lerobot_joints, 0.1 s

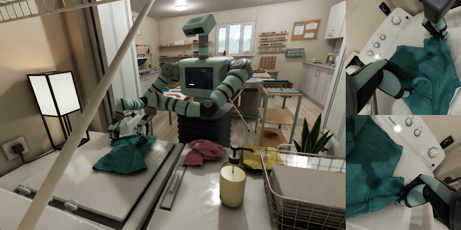R joints 23 37 -12 99 56 -89 47, 519 -297 25, -1 0 -100, 100 4 -1, 0, tips 10 30 105, 18 38 104, 5 42 105. L joints 62 -2 -60 79 52 -114 115, 456 -134 63, 3 0 -100, -100 -2 -3, 31, tips 13 -17 104, 17 -62 105, 3 -61 105. Torso joints 343. Base. Camera 1013 470 470, -76 -55 -35, -57 82 -6
{"right_j1.pos": 23.3, "right_j2.pos": 36.7, "right_j3.pos": -12.3, "right_j4.pos": 99.0, "right_j5.pos": 55.9, "right_j6.pos": -89.0, "right_j7.pos": 46.5, "right_grip.pos": 0, "right_thumb_x.pos": 9.7, "right_thumb_y.pos": 30.1, "right_thumb_z.pos": 105.5, "right_index_x.pos": 17.9, "right_index_y.pos": 38.3, "right_index_z.pos": 104.2, "right_middle_x.pos": 5.4, "right_middle_y.pos": 42.1, "right_middle_z.pos": 105.2, "left_j1.pos": 62.3, "left_j2.pos": -1.7, "left_j3.pos": -60.5, "left_j4.pos": 78.7, "left_j5.pos": 52.0, "left_j6.pos": -114.3, "left_j7.pos": 115.1, "left_grip.pos": 39, "left_thumb_x.pos": 13.1, "left_thumb_y.pos": -17.4, "left_thumb_z.pos": 104.4, "left_index_x.pos": 17.4, "left_index_y.pos": -61.6, "left_index_z.pos": 105.1, "left_middle_x.pos": 3.3, "left_middle_y.pos": -61.0, "left_middle_z.pos": 105.2, "t1.pos": 342.8, "forward.pos": 0.0, "left.pos": 0.0, "turn_left.pos": 0.0}

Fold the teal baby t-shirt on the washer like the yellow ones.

{"right_j1.pos": 23.2, "right_j2.pos": 36.7, "right_j3.pos": -12.4, "right_j4.pos": 98.8, "right_j5.pos": 55.9, "right_j6.pos": -88.6, "right_j7.pos": 46.3, "right_grip.pos": 0, "right_thumb_x.pos": 15.2, "right_thumb_y.pos": 58.2, "right_thumb_z.pos": 93.5, "right_index_x.pos": 15.5, "right_index_y.pos": 25.2, "right_index_z.pos": 97.5, "right_middle_x.pos": 4.5, "right_middle_y.pos": 34.3, "right_middle_z.pos": 101.5, "left_j1.pos": 63.6, "left_j2.pos": -1.9, "left_j3.pos": -62.3, "left_j4.pos": 76.3, "left_j5.pos": 53.1, "left_j6.pos": -112.9, "left_j7.pos": 116.9, "left_grip.pos": 39, "left_thumb_x.pos": 12.9, "left_thumb_y.pos": -16.8, "left_thumb_z.pos": 104.4, "left_index_x.pos": 17.2, "left_index_y.pos": -61.8, "left_index_z.pos": 105.4, "left_middle_x.pos": 2.6, "left_middle_y.pos": -60.6, "left_middle_z.pos": 105.9, "t1.pos": 342.6, "forward.pos": 0.0, "left.pos": -0.1, "turn_left.pos": 0.0}
